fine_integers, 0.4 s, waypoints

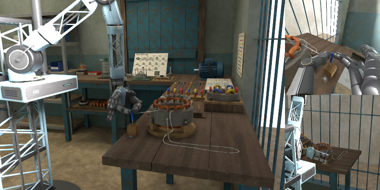R 594 92 113, 66 -71 -25, -74 -68 0, 3, tips 0 -16 176, 30 94 176, 0 11 177, -30 97 176. Base. Camera 1075 -780 406, -42 88 -22, 90 43 -3
59417,9222,11266,19784,-8685,15270,306,0,-1574,17571,3034,9421,17632,0,1062,17657,-3034,9746,17561,0,0,0

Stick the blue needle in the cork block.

59446,9176,11301,19817,-8680,15244,0,0,-743,17176,3034,9410,17635,0,-41,17209,-3034,9775,17551,8,0,-6
